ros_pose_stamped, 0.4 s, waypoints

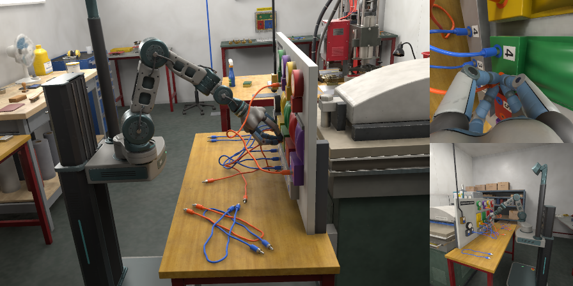R 639 -64 992, 74 0 -67, 47 -71 52, 7, tips 0 -16 153, 6 0 159, 0 10 159, -20 0 156. Base. Camera 522 -1462 1522, -8 93 -36, 100 6 -7
pose: {position: {x: 0.6394, y: -0.0642, z: 0.9916}, orientation: {x: 0.846, y: 0.347, z: 0.375, w: 0.153}}
gripper: {position: 0.0067}
thumb: {thumb_x: 0.0000, thumb_y: -0.0162, thumb_z: 0.1528}
index: {index_x: 0.0062, index_y: 0.0000, index_z: 0.1592}
middle: {middle_x: 0.0000, middle_y: 0.0095, middle_z: 0.1591}
ring: {ring_x: -0.0201, ring_y: 0.0000, ring_z: 0.1556}
base: {forward: 0.0000, left: 0.0000, turn_left: 0.000}

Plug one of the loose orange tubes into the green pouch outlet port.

pose: {position: {x: 0.6364, y: -0.0652, z: 0.9886}, orientation: {x: 0.838, y: 0.348, z: 0.388, w: 0.161}}
gripper: {position: 0.0340}
thumb: {thumb_x: 0.0000, thumb_y: -0.0278, thumb_z: 0.1577}
index: {index_x: 0.0258, index_y: 0.0000, index_z: 0.1574}
middle: {middle_x: 0.0000, middle_y: 0.0265, middle_z: 0.1575}
ring: {ring_x: -0.0268, ring_y: 0.0000, ring_z: 0.1580}
